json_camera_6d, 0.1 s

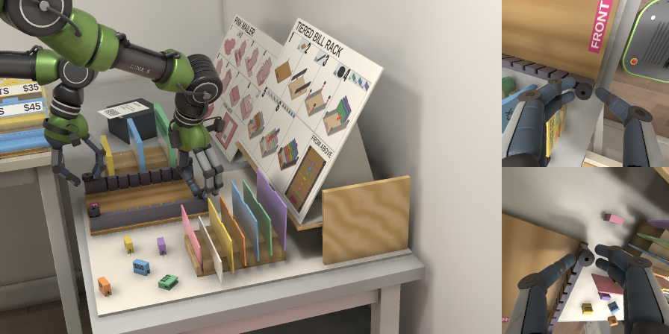R -97 45 1448, 21 95 25, 67 5 -74, 28, tips 0 -23 145, 12 22 147, -12 22 147. L -357 17 1549, 25 85 47, -89 39 -23, 29, tips 0 23 145, 12 -23 147, -12 -23 146. Base. Camera 691, -5 -91 -41
{"right": {"position": [-0.097, 0.045, 1.448], "rotation": [0.709, -0.321, 0.628, 0.674, 0.047, -0.737], "gripper": 0.028, "thumb": [0.000, -0.023, 0.145], "index": [0.012, 0.022, 0.147], "middle": [-0.012, 0.022, 0.147]}, "left": {"position": [-0.357, 0.017, 1.549], "rotation": [0.380, 0.361, -0.852, -0.890, 0.393, -0.230], "gripper": 0.029, "thumb": [0.000, 0.023, 0.145], "index": [0.012, -0.023, 0.147], "middle": [-0.012, -0.023, 0.146]}, "base": [0.000, 0.000, 0.000]}

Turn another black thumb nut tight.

{"right": {"position": [-0.097, 0.045, 1.448], "rotation": [0.710, -0.320, 0.627, 0.673, 0.047, -0.738], "gripper": 0.020, "thumb": [0.000, -0.019, 0.145], "index": [0.012, 0.016, 0.147], "middle": [-0.012, 0.016, 0.147]}, "left": {"position": [-0.357, 0.017, 1.549], "rotation": [0.377, 0.362, -0.853, -0.891, 0.392, -0.228], "gripper": 0.021, "thumb": [0.000, 0.018, 0.145], "index": [0.012, -0.018, 0.147], "middle": [-0.012, -0.019, 0.146]}, "base": [0.000, 0.000, 0.000]}
